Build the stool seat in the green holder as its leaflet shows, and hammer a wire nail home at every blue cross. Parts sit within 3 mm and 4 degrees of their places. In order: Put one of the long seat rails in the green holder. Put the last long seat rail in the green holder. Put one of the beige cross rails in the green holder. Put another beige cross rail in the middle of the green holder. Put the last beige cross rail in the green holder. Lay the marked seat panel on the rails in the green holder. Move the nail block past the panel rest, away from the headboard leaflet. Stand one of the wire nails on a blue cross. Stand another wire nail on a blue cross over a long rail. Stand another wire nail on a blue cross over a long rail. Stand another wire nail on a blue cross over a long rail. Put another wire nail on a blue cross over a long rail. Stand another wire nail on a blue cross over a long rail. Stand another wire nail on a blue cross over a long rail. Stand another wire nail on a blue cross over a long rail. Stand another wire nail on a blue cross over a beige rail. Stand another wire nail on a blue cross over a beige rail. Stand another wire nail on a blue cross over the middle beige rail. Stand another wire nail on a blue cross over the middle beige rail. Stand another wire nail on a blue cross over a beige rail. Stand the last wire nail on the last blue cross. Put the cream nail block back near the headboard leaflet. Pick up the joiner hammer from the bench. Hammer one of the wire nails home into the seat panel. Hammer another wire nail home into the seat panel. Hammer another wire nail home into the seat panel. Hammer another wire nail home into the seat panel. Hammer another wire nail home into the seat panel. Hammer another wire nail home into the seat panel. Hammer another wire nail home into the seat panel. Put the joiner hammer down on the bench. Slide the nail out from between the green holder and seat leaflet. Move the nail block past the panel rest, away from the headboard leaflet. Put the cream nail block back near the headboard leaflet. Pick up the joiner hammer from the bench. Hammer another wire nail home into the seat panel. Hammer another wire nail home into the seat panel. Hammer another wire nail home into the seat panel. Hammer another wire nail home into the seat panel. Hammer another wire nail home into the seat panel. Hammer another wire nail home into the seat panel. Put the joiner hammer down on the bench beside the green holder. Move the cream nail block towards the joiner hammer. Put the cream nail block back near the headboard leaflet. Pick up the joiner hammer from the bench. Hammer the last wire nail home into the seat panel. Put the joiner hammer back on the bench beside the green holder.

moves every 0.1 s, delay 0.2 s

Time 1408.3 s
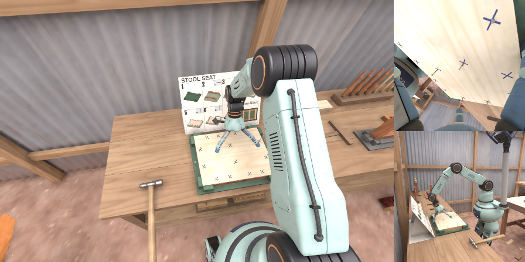C554 R543674360508590457578522559142t500391627i595555629m405555629e544552330 E490554

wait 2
R500501500
R500502500
R500502500
R500502500
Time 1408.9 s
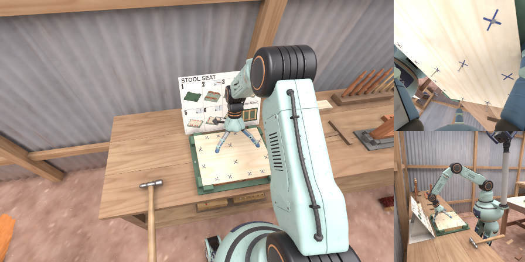C554 R543675360508590457578522559142t500391627i595555629m405555629e544552330 E490554

R500502499
hold
R500502500
hold
